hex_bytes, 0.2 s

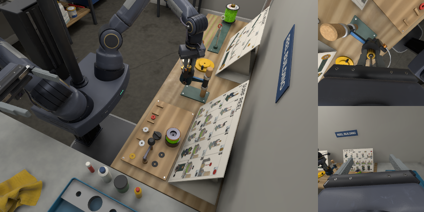R -297 388 336, 95 7 -29, -29 2 -96, 110. L 157 645 740, 0 100 0, -99 0 -17, 24. Base. Camera 802, 1 79 61, 100 -2 0

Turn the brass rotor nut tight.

800800800800800800000800800800802800A3FFFF800800800
